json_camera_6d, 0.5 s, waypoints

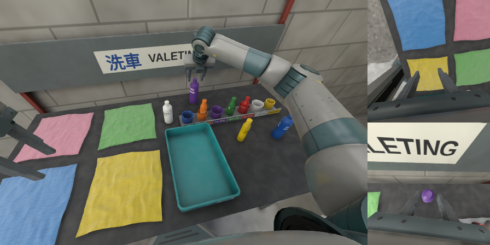R 62 -237 758, -4 21 98, 100 -6 5, 56. L -369 105 369, 14 64 76, -21 -73 65, 61. Base. Head -12 48. Camera 574, 0 -67 -74
{"right": {"position": [0.062, -0.237, 0.758], "rotation": [-0.066, -0.976, 0.208, 0.997, -0.057, 0.050], "gripper": 0.056}, "left": {"position": [-0.369, 0.105, 0.369], "rotation": [-0.967, 0.252, -0.035, -0.213, -0.729, 0.651], "gripper": 0.061}, "base": [0.000, 0.000, 0.000], "head": [-0.209, 0.837]}

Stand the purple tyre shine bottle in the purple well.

{"right": {"position": [0.062, -0.233, 0.771], "rotation": [-0.066, -0.976, 0.205, 0.997, -0.057, 0.050], "gripper": 0.056}, "left": {"position": [-0.369, 0.105, 0.369], "rotation": [-0.967, 0.251, -0.036, -0.213, -0.729, 0.651], "gripper": 0.061}, "base": [0.000, 0.000, 0.000], "head": [-0.209, 0.836]}
